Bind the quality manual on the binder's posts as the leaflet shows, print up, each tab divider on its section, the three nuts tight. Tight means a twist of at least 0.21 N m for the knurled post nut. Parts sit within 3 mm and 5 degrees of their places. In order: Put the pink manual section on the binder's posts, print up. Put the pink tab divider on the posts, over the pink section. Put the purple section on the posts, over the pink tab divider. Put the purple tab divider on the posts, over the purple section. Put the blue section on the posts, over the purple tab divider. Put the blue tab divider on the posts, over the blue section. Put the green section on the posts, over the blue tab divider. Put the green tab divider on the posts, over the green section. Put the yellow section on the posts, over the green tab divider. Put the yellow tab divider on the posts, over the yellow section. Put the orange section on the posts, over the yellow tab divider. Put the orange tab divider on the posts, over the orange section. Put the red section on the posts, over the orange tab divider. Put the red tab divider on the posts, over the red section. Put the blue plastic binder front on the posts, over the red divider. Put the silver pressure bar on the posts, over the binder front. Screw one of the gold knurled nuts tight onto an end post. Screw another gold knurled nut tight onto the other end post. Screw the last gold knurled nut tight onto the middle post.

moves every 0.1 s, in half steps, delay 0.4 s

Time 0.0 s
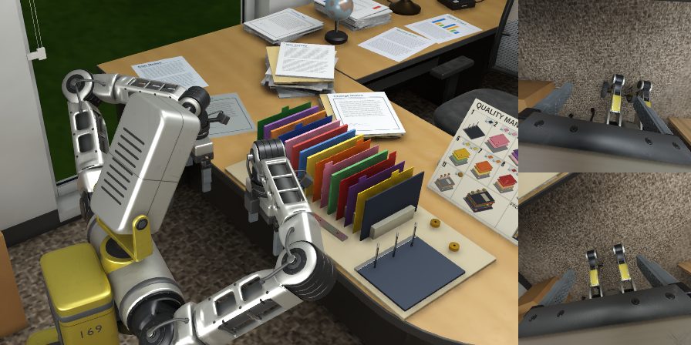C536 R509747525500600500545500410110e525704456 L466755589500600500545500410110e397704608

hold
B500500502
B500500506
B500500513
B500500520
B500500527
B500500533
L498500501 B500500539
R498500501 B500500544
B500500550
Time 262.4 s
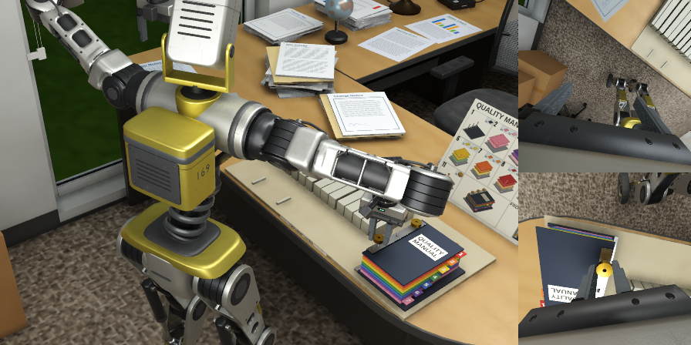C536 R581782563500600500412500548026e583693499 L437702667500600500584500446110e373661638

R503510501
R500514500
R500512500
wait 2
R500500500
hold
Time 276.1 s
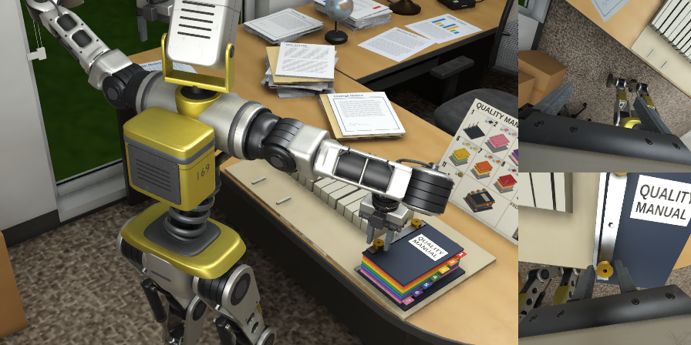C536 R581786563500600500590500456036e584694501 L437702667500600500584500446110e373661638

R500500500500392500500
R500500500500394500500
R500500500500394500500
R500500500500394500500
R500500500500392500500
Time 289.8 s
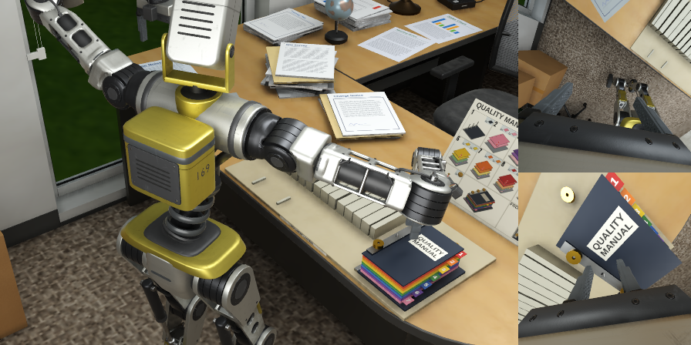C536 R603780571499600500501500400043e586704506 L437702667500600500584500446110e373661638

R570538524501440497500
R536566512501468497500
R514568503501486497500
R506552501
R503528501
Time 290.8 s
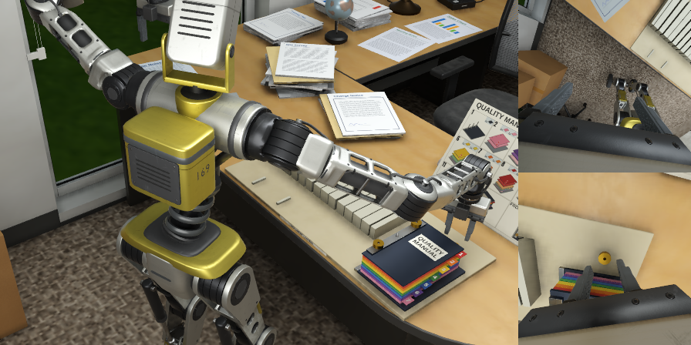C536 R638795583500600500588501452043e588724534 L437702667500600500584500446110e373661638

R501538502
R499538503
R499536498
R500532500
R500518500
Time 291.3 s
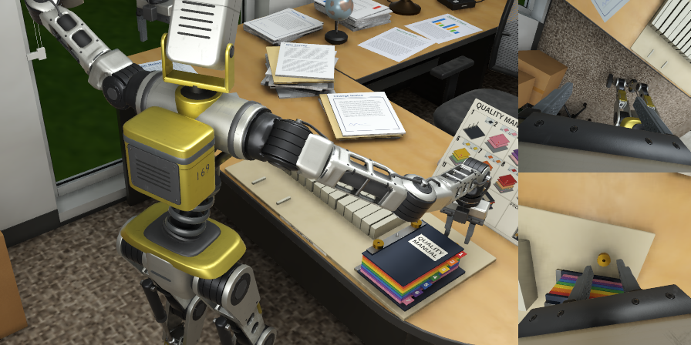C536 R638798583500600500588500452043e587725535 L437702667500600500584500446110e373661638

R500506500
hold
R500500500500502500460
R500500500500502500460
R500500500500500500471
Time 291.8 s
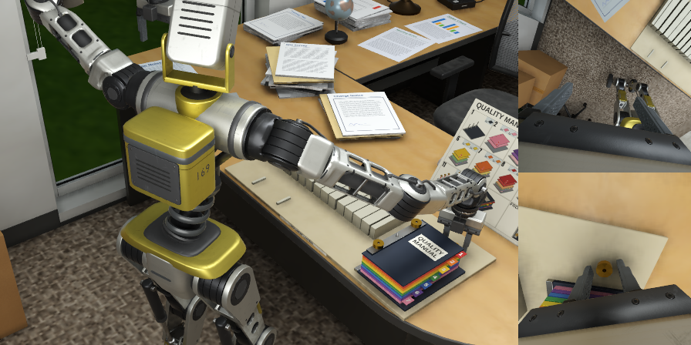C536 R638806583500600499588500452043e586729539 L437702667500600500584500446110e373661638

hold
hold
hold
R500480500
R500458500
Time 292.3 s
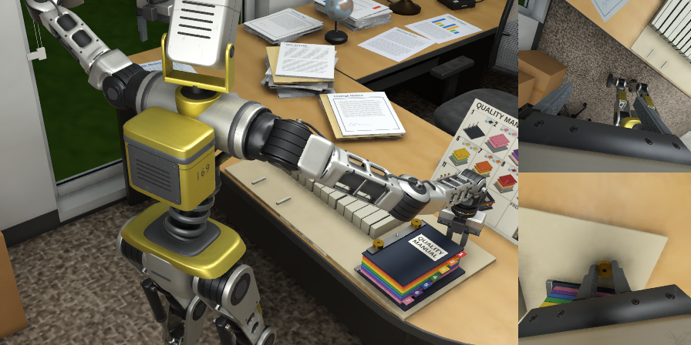C536 R638806583500600499588499452025e586729539 L437702667500600500584500446110e373661638

R500430500500498500500
R496414500500490500500
R482414497500462500500
R467428493501434502500e510458449
R458444489499416503500
R455452488499410503500
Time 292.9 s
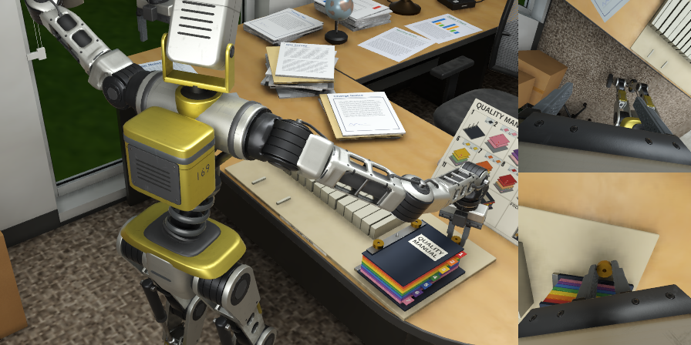C536 R638798583500600499588499452025e587726535 L437702667500600500584500446110e373661638

R455458488499408503500
R456460490501408502500
R456472490500408500500
R456486490498410501500
R456496490498410501500
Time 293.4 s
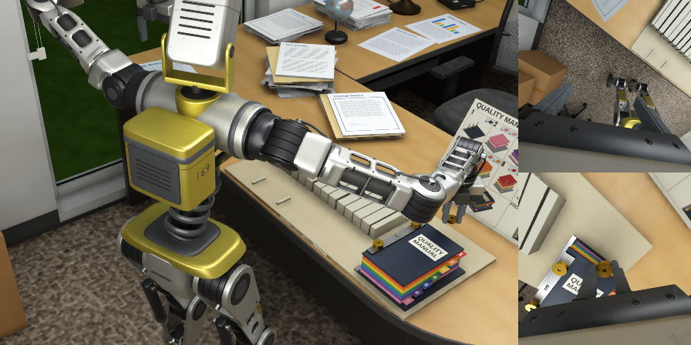C536 R630780581501600499600499509025e589716522 L437702667500600500584500446110e373661638

R458500489499408503500
R456502487501408502500
R456502490501408502500
R456506490500410500500
R456510490500410500500
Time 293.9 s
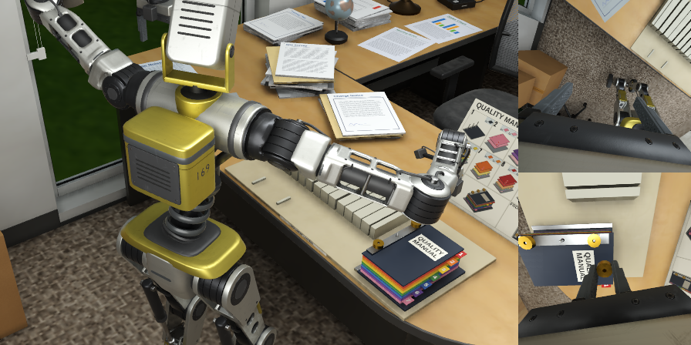C536 R618773579501600499560500580025e588709514 L437702667500600500584500446110e373661638

R456514490500408500500
R456516490498408501500
R458516489499412503500
R463516490501420502500
R474520493500446500500
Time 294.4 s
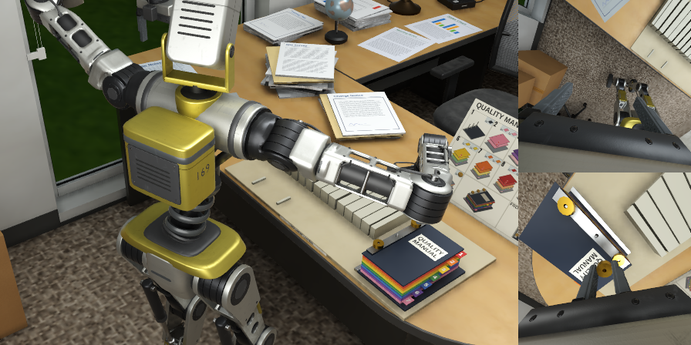C536 R606775576500600500480500598025e587704508 L437702667500600500584500446110e373661638

R486524497500472500500
R496518500
R500506500500498500500
hold
hold
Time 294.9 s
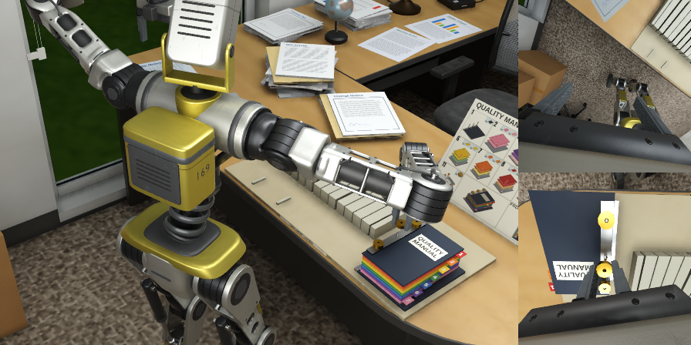C536 R596779574500600500420501560025e586703506 L437702667500600500584500446110e373661638

R500506500
R500512500
R499514498
R499510498
R500506500
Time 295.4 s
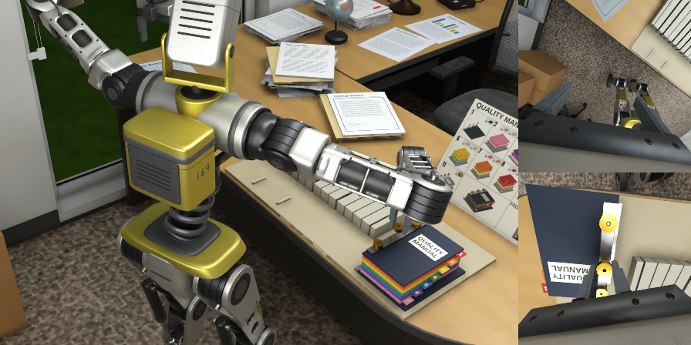C536 R595782574500600500417500556025e586703506 L437702667500600500584500446110e373661638

R500504500
hold
hold
R500504500
R500510500502506499500
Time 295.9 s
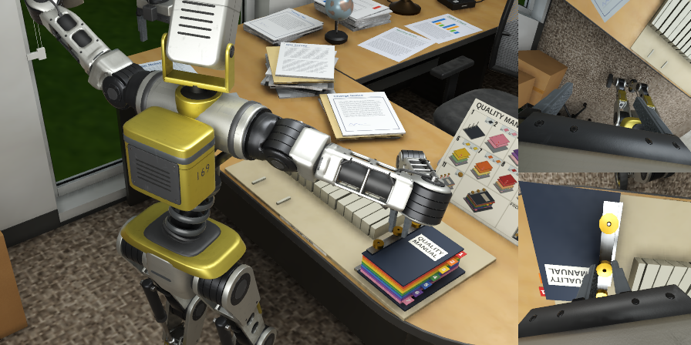C536 R595784573500600500417500556025e586705507 L437702667500600500584500446110e373661638

R500510500502542499500
R500504500501582502500
R500504500501604502500
R500504500501608502500
R500504500501608502500
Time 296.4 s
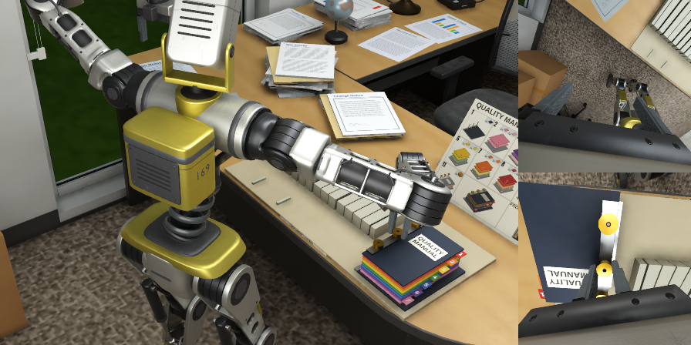C536 R595786573500600500418500558025e586705507 L437702667500600500584500446110e373661638

R500502500501608502500
R500502500501608502500
R500502500500608500500
R500502500500608500500
R500502500502606499500
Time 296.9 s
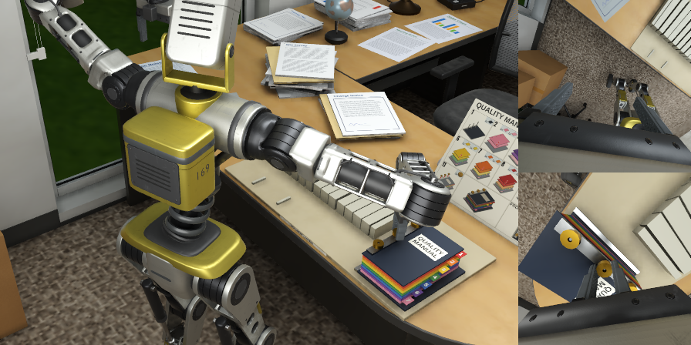C536 R595786573500600500491500600025e586705506 L437702667500600500584500446110e373661638

R500502500502606499500
R500502500500608500500
R500502500500608500500
R500502500500606500500
R500502500500606500500e502494503
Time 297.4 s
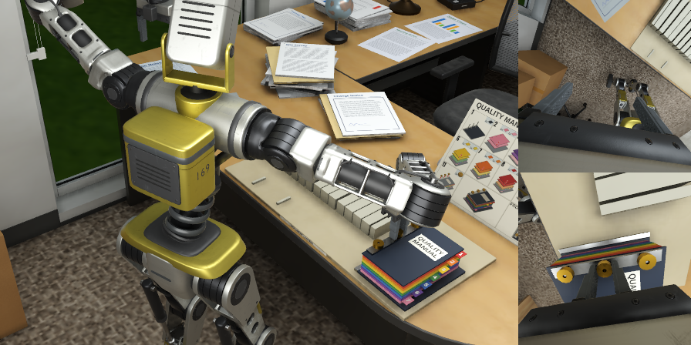C536 R595786573500600500577500563025e586705506 L437702667500600500584500446110e373661638

R500502500500606500500
R500502500500606500500
R500502500500608500500
R500502500500608500500
R500502500500606500500
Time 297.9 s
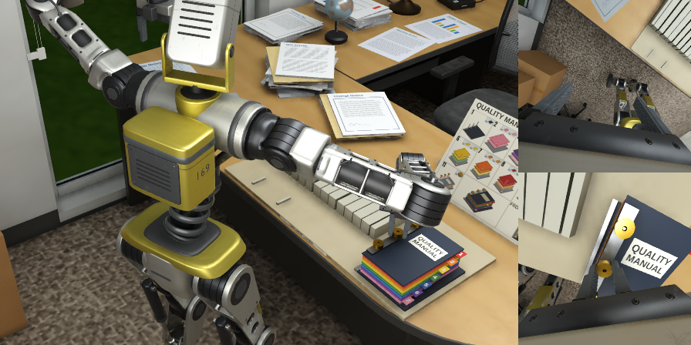C536 R595786573500600500593500462025e586705506 L437702667500600500584500446110e373661638

R500502500500606500500
R500502500500606500500
R500502500500606500500
R500502500500606500500
R500502500500606500500
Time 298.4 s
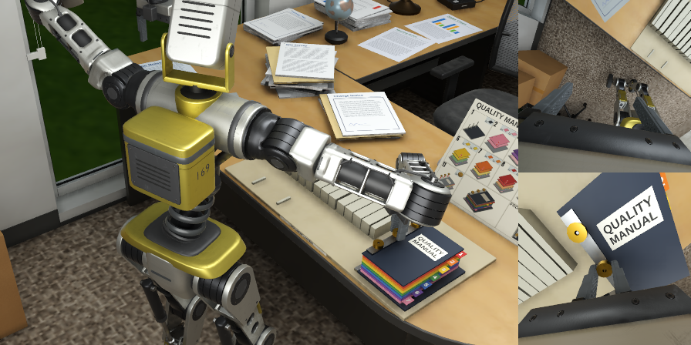C536 R595786573500600500521500402025e586705506 L437702667500600500584500446110e373661638

R500502500500606500500
R500502500500608500500
R500502500500600500500
R500502500500564500500
hold
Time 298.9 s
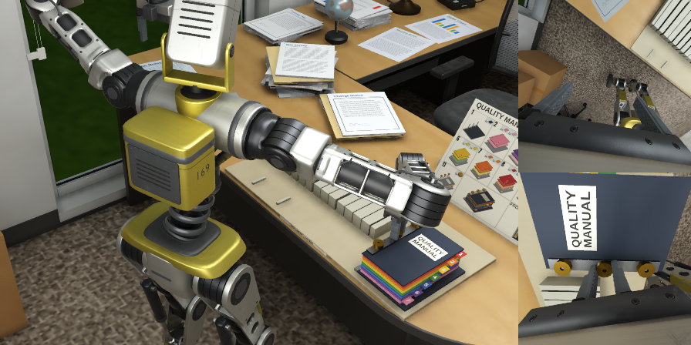C536 R595786573500600500438500421025e586705506 L437702667500600500584500446110e373661638

hold
hold
R500502500500500500511
hold
hold
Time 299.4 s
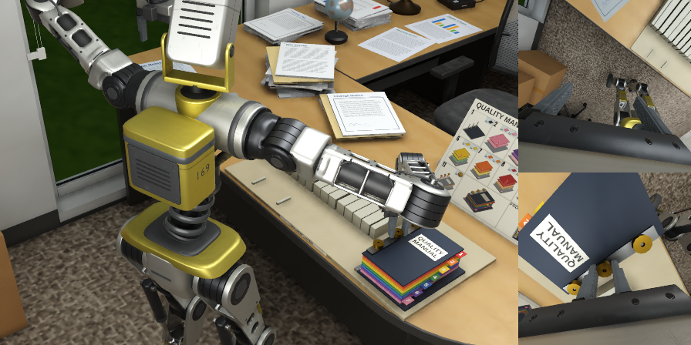C536 R595786573500600500403500478025e586706506 L437702667500600500584500446110e373661638

hold
hold
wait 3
R500500500500476500500
R500500500500434500500
R500500500500404500500
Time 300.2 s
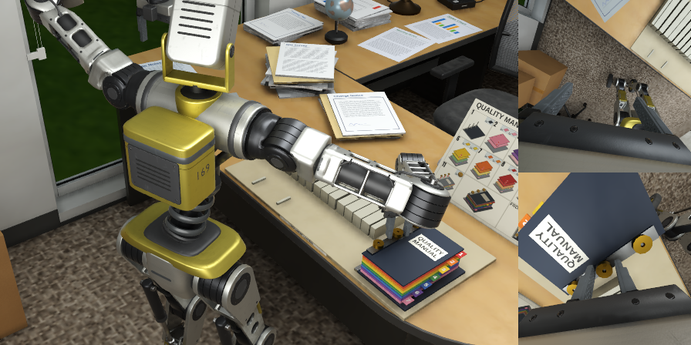C536 R595786573500600500403500478036e586706506 L437702667500600500584500446110e373661638

R502498499500394500500
R502498499500394500500
R500500500500394500500
R498502501500392500500
R500500500500392500500
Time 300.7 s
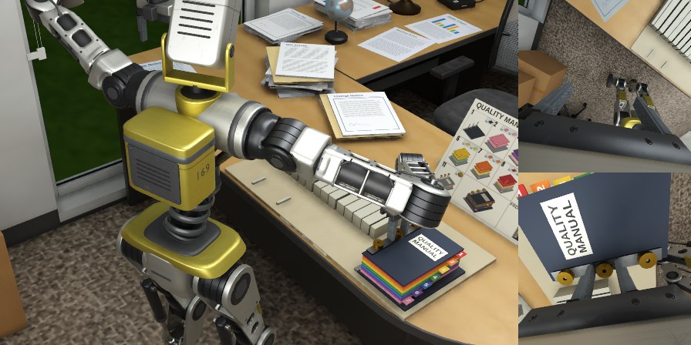C536 R595786573500600500419500441036e586706506 L437702667500600500584500446110e373661638

R500500500500392500500
R500500500500394500500
R500500500500394500500
R500500500500392500500
R500500500500392500500
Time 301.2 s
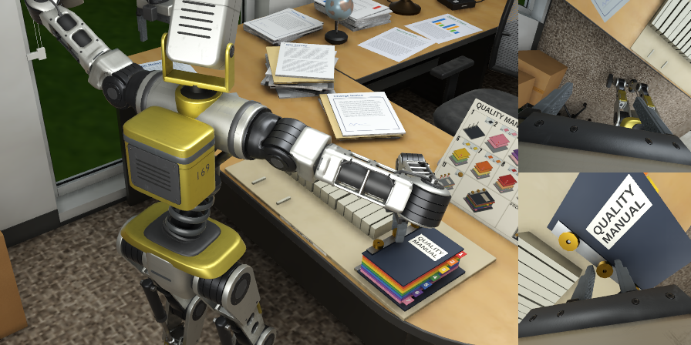C536 R595786573500600500504500400036e586706506 L437702667500600500584500446110e373661638

R500500500499394498500
R500500500499394498500
R500500500500392500500
R500500500500392500500
R500500500500394500500
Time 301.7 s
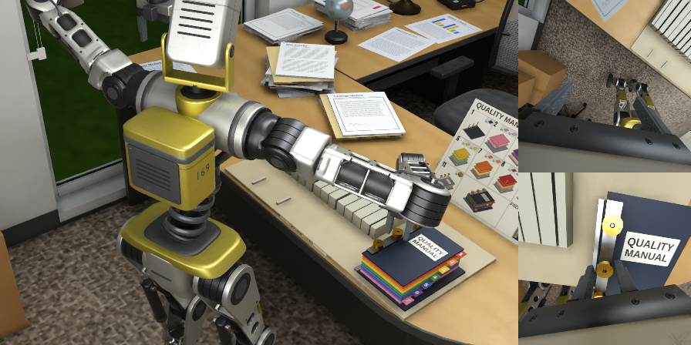C536 R595786573500600501586500448036e586705506 L437702667500600500584500446110e373661638

R500500500500394500500
R500500500500392500500
R500500500500392500500
R500500500500394500500
R500500500500394500500
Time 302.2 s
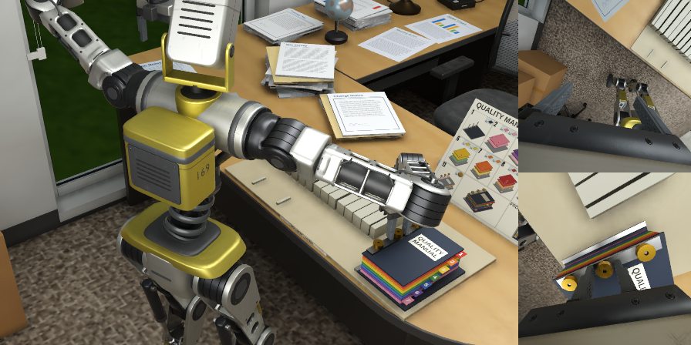C536 R595786573500600500591500542036e586705506 L437702667500600500584500446110e373661638

R500500500500392500500
R500500500500392500500
R500500500502394499500
R500500500502394499500
R500500500500392500500
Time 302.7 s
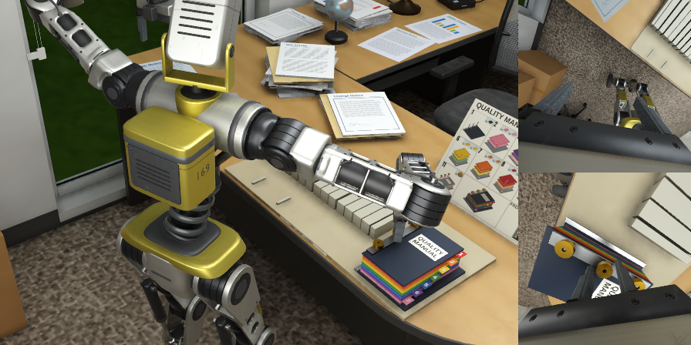C536 R595786573500600500516500599036e586705506 L437702667500600500584500446110e373661638

R500500500500416500464
R500500500500458500500
hold
R500500500
hold
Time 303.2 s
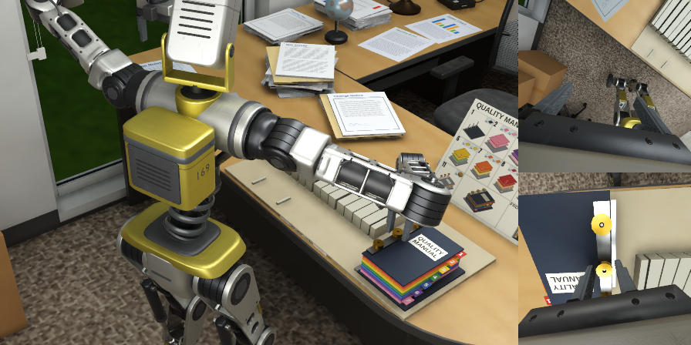C536 R595786573500600500421500561036e586705506 L437702667500600500584500446110e373661638

hold
R500500500500544500500
R500500500500588500500
R500500500500606500500e502496503
R500500500500606500500
R500500500500606500500
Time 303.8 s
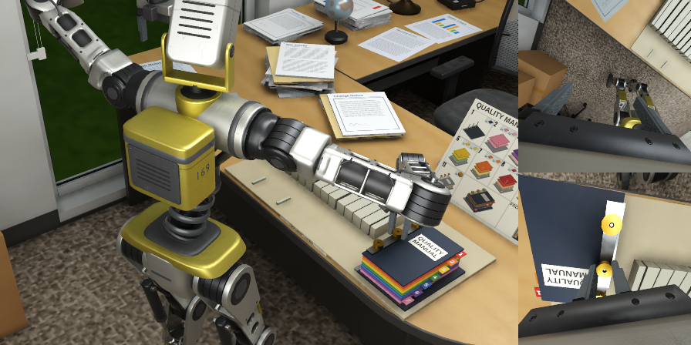C536 R595786573500600500417500555025e586705506 L437702667500600500584500446110e373661638

R500500500500608500500
R500500500500608500500
R500500500500608500500
R500500500500608500500
R500500500500608500500
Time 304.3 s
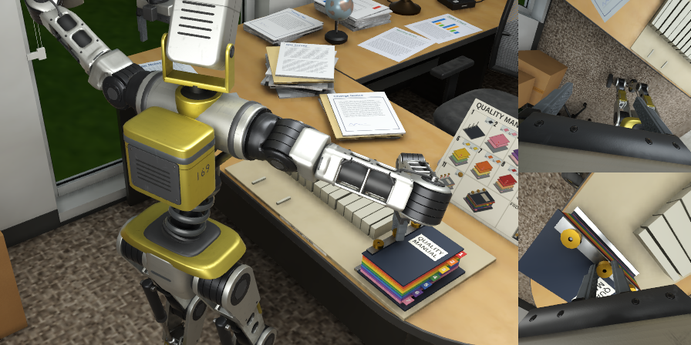C536 R595786573500600500498500600025e586705506 L437702667500600500584500446110e373661638

R500500500500606500500
R500500500500606500500
R500500500500608500500
R500500500500608500500
R500500500500608500500
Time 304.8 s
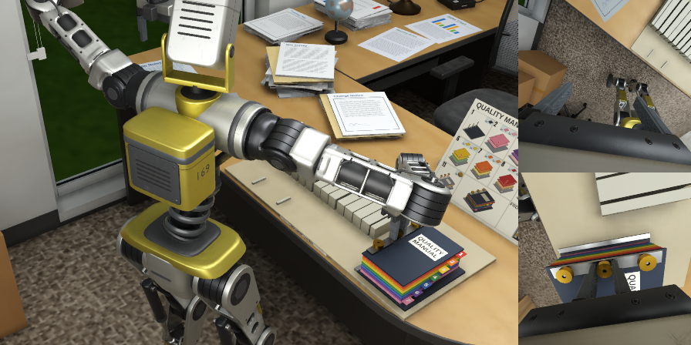C536 R595786573500600500582500557025e586705506 L437702667500600500584500446110e373661638

R500500500500608500500
R500500500500606500500
R500500500500606500500
R500500500500608500500
R500500500500608500500
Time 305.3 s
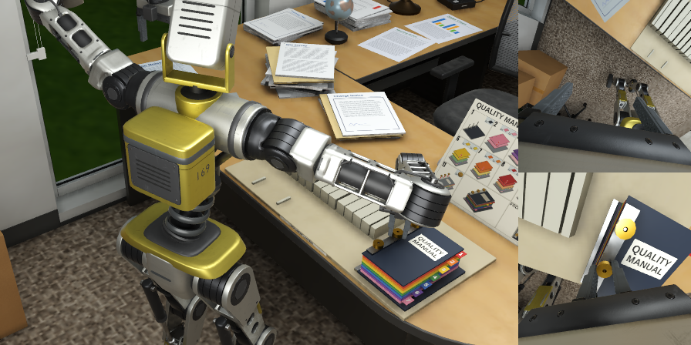C536 R595786573500600500593500463025e586706506 L437702667500600500584500446110e373661638

R500500500500608500500
R500500500500608500500
R500500500500608500500
R500500500500606500500
R500500500500606500500
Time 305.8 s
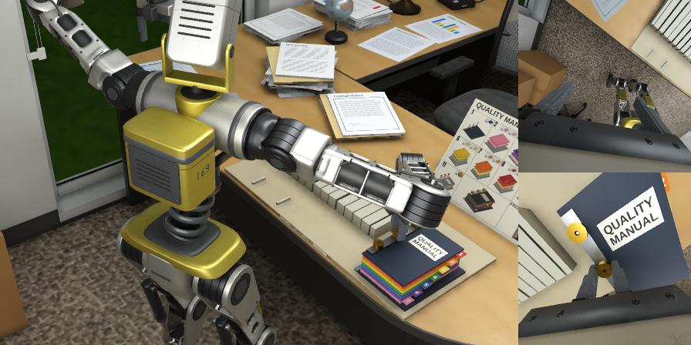C536 R595786573500600500531500405025e586706506 L437702667500600500584500446110e373661638

R500498500500608500500e502494503
R500498500500608500500
R500498500500600500500
R500498500500564500500
hold
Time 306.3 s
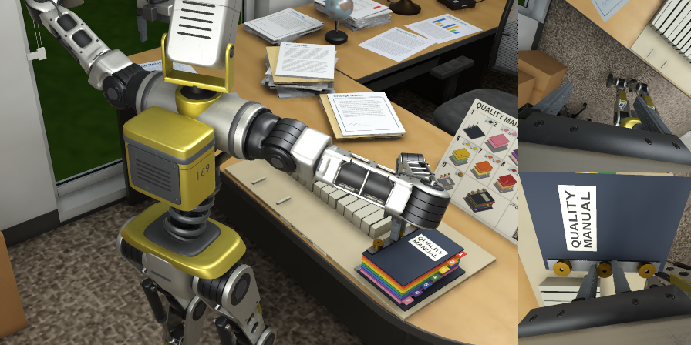C536 R595786573500600500431500428025e586707506 L437702667500600500584500446110e373661638

hold
hold
hold
hold
hold
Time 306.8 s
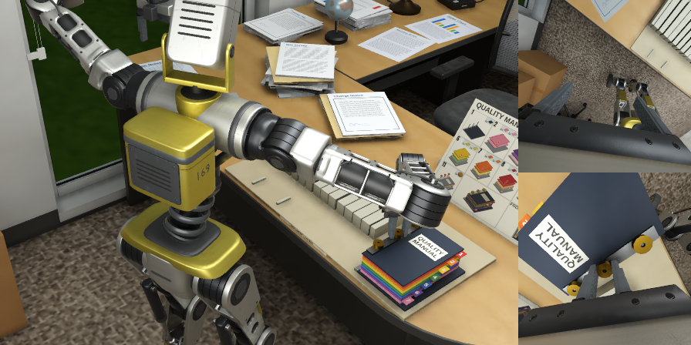C536 R595786573500600500403500478025e586706506 L437702667500600500584500446110e373661638

hold
R500496500500500500511
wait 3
R500502500500478500500
R500502500500436500500
R500500500500404500500
R500500500500394500500
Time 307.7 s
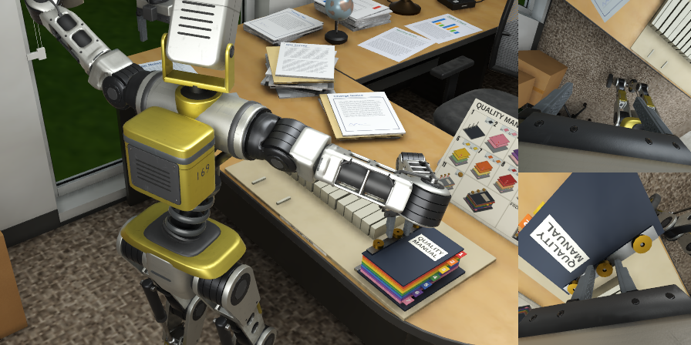C536 R595786573500600500403500478036e586706506 L437702667500600500584500446110e373661638

R500500500500392500500
R500500500500392500500
R500500500500394500500
R500500500500394500500
R500500500500392500500
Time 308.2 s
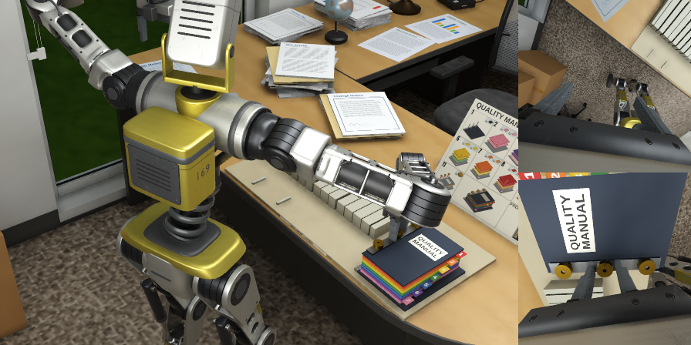C536 R595786573500600500439500420036e586706506 L437702667500600500584500446110e373661638

R500500500500392500500
R500500500500394500500
R500500500500394500500
R500500500500392500500
R500500500500392500500
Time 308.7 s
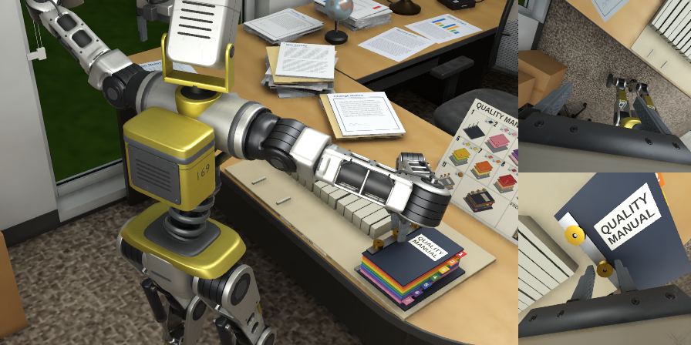C536 R595786573500600500533500406036e586706506 L437702667500600500584500446110e373661638

R500500500500394500500
R500500500500394500500
R500500500500392500500
R500500500500392500500
R500500500500394500500
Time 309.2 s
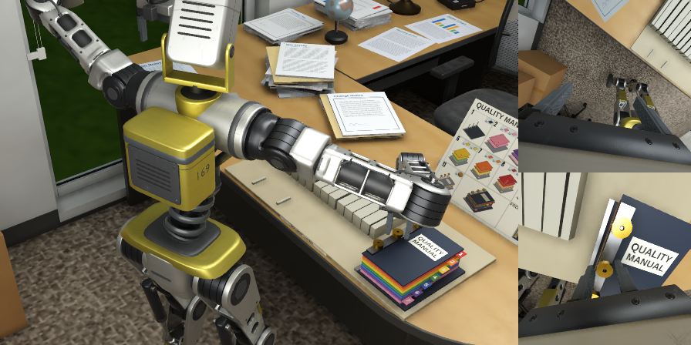C536 R595786573500600500597500475036e586705506 L437702667500600500584500446110e373661638

R500500500500394500500
R500500500500392500500
R500500500500392500500
R500500500502394499500
R500500500502394499500
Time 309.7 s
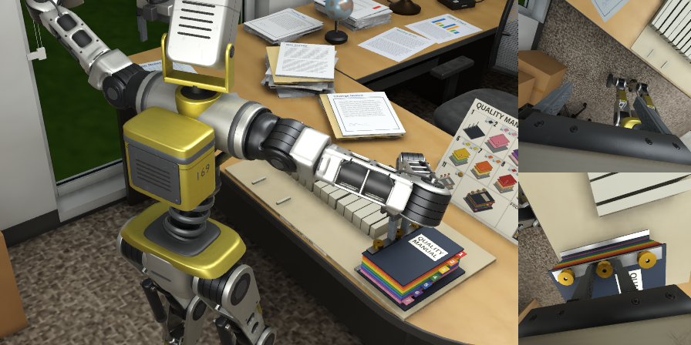C536 R595786573500600500575500566036e586705506 L437702667500600500584500446110e373661638

R499500498500392500500
R500500500500392500500
R500500500500394500500
R500500500500394500500
R500500500500416500500
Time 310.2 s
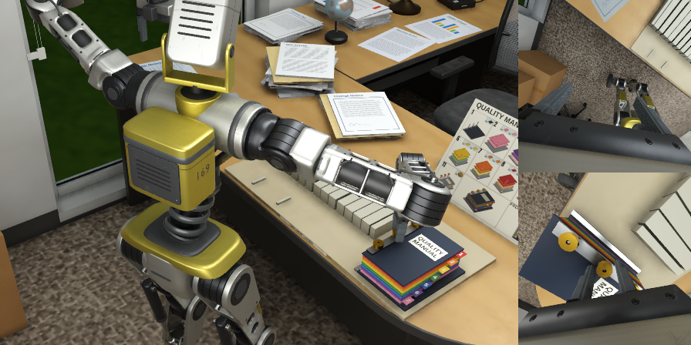C536 R595786573500600500497500600036e586705506 L437702667500600500584500446110e373661638

R500500500500458500500
hold
hold
R500500500500500500464
hold
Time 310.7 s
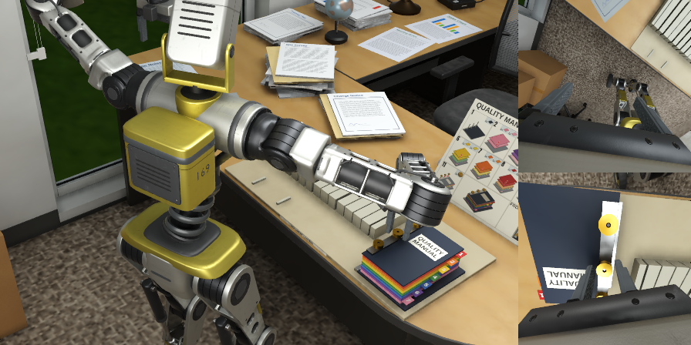C536 R595786573500600500416500555036e586705506 L437702667500600500584500446110e373661638

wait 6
R500502500
hold
hold
R500502500500544500500
R500502500500588500500
R500502500500606500500
R500502500500606500500
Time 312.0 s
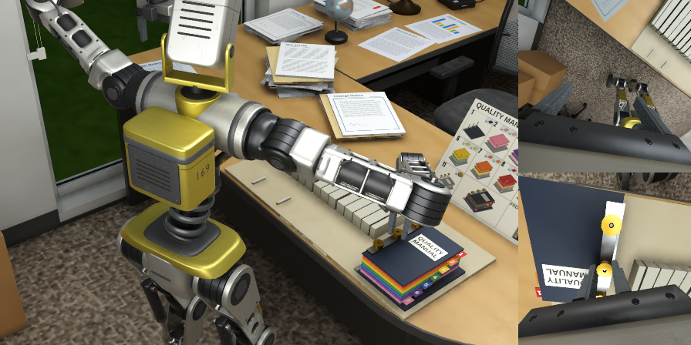C536 R595786573500600500415500553025e586705506 L437702667500600500584500446110e373661638

R500502500500606500500
R500502500500608500500e502496503
R500502500500608500500
R500502500500606500500
R500502500500606500500
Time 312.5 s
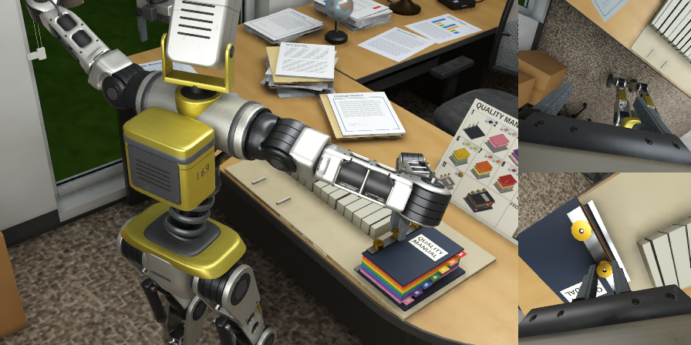C536 R595786573500600500460500592025e586705506 L437702667500600500584500446110e373661638

R500502500500608500500
R500502500500608500500
R500502500500608500500
R500502500500606500500
R500502500500606500500
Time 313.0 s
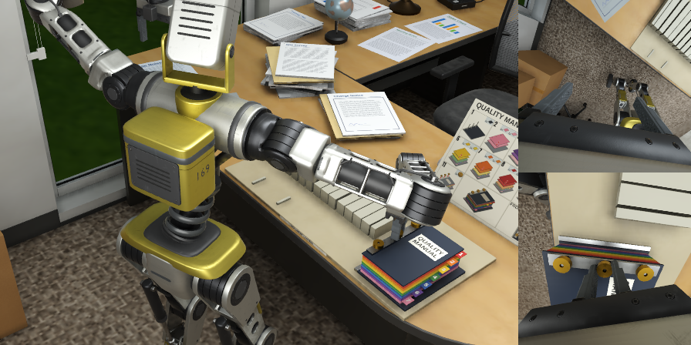C536 R595786573500600500562500579025e586705506 L437702667500600500584500446110e373661638

R500502500500608500500
R500502500500608500500
R500502500500606500500
R500502500500606500500
R500500500500608500500
